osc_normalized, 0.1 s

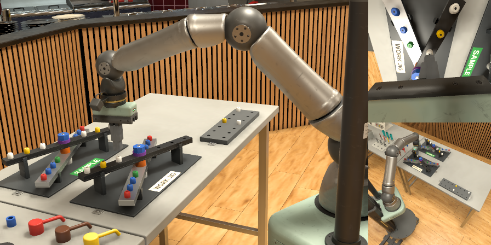R 501 392 921, 0 0 -100, 79 61 0, 0. Base. Camera -646 965 1422, 78 -54 -33, -58 -81 -4

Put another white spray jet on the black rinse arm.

[0.022, -0.085, 0.038, 0.000, 0.000, 0.000, 0.45, 0.000, 0.000, 0.000]
